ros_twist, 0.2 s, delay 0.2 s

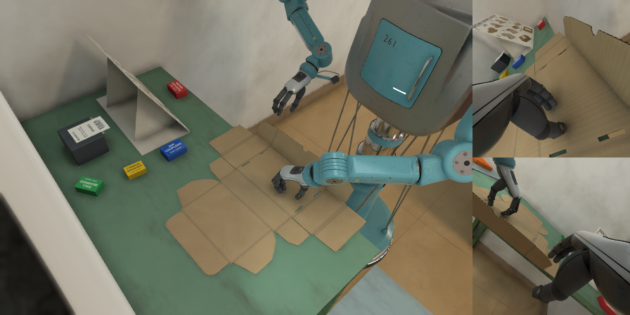R 318 -209 86, 34 5 -94, 93 12 35, 62, tips 15 9 124, 21 85 125, 4 86 125. L 484 42 17, 0 0 -100, -38 92 0, 35, tips 15 -20 124, 21 -69 125, 4 -71 125. Base. Camera 961 472 849, -37 -56 -74, -85 53 2

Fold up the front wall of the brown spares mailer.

right_twist: {linear: {x: 0.023, y: -0.015, z: -0.068}, angular: {x: 0.00, y: 0.00, z: 0.04}}
right_gripper: {position: 0.062}
right_thumb: {thumb_x: 0.000, thumb_y: 0.000, thumb_z: 0.000}
right_index: {index_x: 0.000, index_y: 0.000, index_z: 0.000}
right_middle: {middle_x: 0.000, middle_y: 0.000, middle_z: 0.000}
left_twist: {linear: {x: 0.000, y: 0.000, z: 0.000}, angular: {x: 0.00, y: 0.00, z: 0.00}}
left_gripper: {position: 0.035}
left_thumb: {thumb_x: 0.000, thumb_y: 0.000, thumb_z: 0.000}
left_index: {index_x: 0.000, index_y: 0.000, index_z: 0.000}
left_middle: {middle_x: 0.000, middle_y: 0.000, middle_z: 0.000}
cmd_vel: {linear: {x: 0.000, y: 0.000}, angular: {z: 0.00}}
